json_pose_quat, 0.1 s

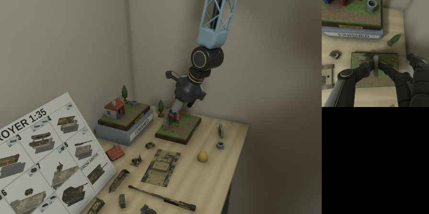R 635 438 84, 33 32 -89, 81 -58 10, 2, tips 0 -13 175, 30 95 176, 0 13 177, -30 95 176. Camera -302 631 610, 88 -13 -47, -15 -99 -1
{"arm": {"position": [0.635, 0.438, 0.084], "rotation": [0.063, -0.859, -0.454, -0.228], "gripper": 0.002, "thumb": [0.000, -0.013, 0.175], "index": [0.030, 0.095, 0.176], "middle": [0.000, 0.013, 0.177], "ring": [-0.030, 0.095, 0.176]}}

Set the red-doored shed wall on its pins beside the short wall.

{"arm": {"position": [0.634, 0.438, 0.078], "rotation": [0.064, -0.860, -0.452, -0.229], "gripper": 0.000, "thumb": [0.000, 0.007, 0.165], "index": [0.030, 0.095, 0.175], "middle": [0.000, -0.018, 0.160]}}
